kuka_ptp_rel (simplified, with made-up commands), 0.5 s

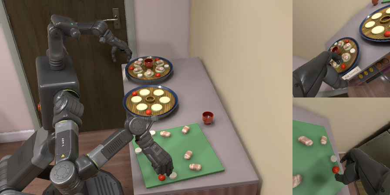R joints 137 107 -115 126 -127 94 -112, 345 -530 57, 0 0 -100, 60 -80 0, 24, tips 14 20 124, 15 75 126, 6 43 74, -10 41 66, -21 39 60. L joints 122 84 -95 132 84 -72 36, 400 294 119, 0 0 -100, -97 26 0, 62, tips 15 -8 124, 24 -85 126, 6 -86 126, -10 -40 66, -22 -39 60. Torso joints 201. Base. Camera 54 -1394 1063, 22 78 -58, 95 -31 -5

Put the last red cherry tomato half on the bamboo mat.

R: PTP_REL {A1 -1.70, A2 0.99, A3 -2.88, A4 0.29, A5 -2.64, A6 -3.49, A7 1.67}
R: GRIP(24.1)
L: PTP_REL {A1 0.35, A2 -0.01, A3 0.29, A4 -0.02, A5 0.36, A6 -0.34, A7 -0.05}
L: GRIP(62.4)
SET_torso({t1 -2.0})
